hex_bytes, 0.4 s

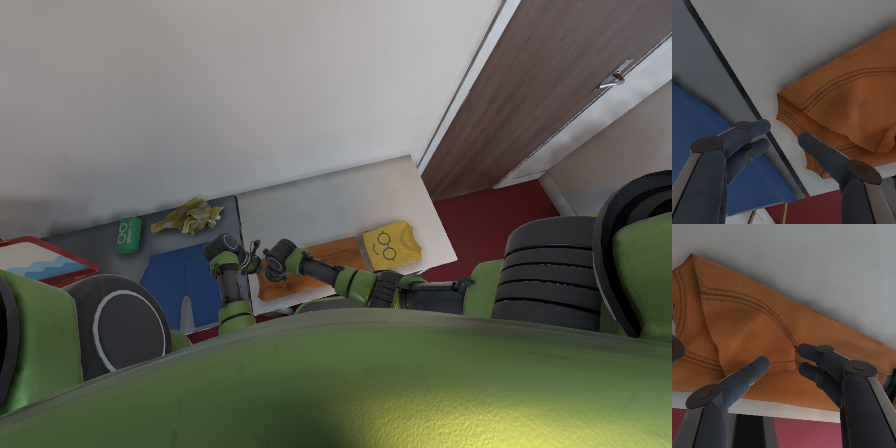R -174 963 201, 15 96 26, 72 -28 64, 30, tips 0 -24 145, 12 23 147, -12 23 147. L -311 962 199, -16 98 7, 92 18 -34, 30, tips 0 24 145, 12 -23 147, -12 -23 147. Base. Camera 1037, 0 93 37, 100 0 0

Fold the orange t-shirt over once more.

7D758D72790C787AB2C368008008008008008008008008008CD8007D7734774492C29800800800800800800800800800800800800
